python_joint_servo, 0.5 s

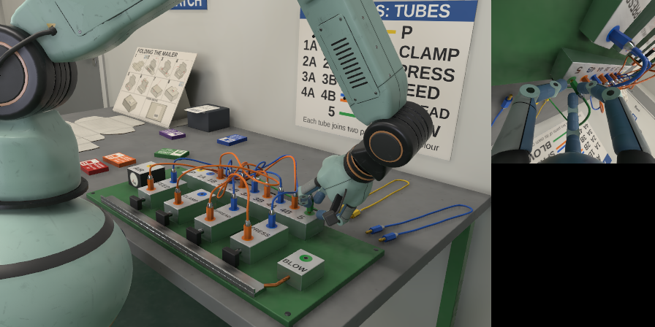R joints 58 49 99 -132 -65 14, 338 -292 61, 34 60 -72, 17 72 68, 16, tips 0 -19 147, 10 10 146, -13 7 146. Torso joints 292. Base. Camera -349 -575 406, 79 51 -34, 54 -84 0
arm.servo_j([1.006, 0.849, 1.722, -2.297, -1.139, 0.238])
arm.gripper.move(0.016)
arm.move_thumb(0.000, -0.019, 0.147)
arm.move_index(0.010, 0.010, 0.146)
arm.move_middle(-0.013, 0.007, 0.146)
torso.move(0.292)
base.move(0.000, 0.000, 0.000)

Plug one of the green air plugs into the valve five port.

arm.servo_j([0.964, 0.756, 1.792, -2.331, -1.039, 0.296])
arm.gripper.move(0.021)
arm.move_thumb(0.000, -0.020, 0.147)
arm.move_index(0.015, 0.012, 0.146)
arm.move_middle(-0.016, 0.010, 0.146)
